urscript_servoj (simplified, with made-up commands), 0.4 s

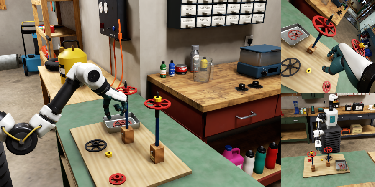R joints 35 18 104 19 -98 9, 561 -314 211, 1 6 -100, 100 -5 0, 24, tips 15 20 124, 15 74 125, 6 44 74, -10 40 66, -21 39 60. Torso joints 332. Base. Camera 129 -1136 650, 52 78 -35, 83 -56 -1
servoj([0.6029, 0.3158, 1.8094, 0.3321, -1.7018, 0.1555])
rq_move(191)
set_thumb([0.015, 0.020, 0.124])
set_index([0.015, 0.074, 0.125])
set_middle([0.006, 0.044, 0.074])
set_ring([-0.010, 0.040, 0.066])
set_little([-0.021, 0.039, 0.060])
set_torso([0.332])
set_base([0.000, 0.000, 0.0000])

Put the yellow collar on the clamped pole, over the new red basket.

servoj([0.3845, 0.2520, 1.8139, 0.2426, -1.4947, 0.0756])
set_index([0.015, 0.075, 0.125])
set_middle([0.006, 0.044, 0.073])
set_ring([-0.010, 0.041, 0.065])
set_little([-0.021, 0.039, 0.059])
set_base([0.000, 0.000, -0.0001])
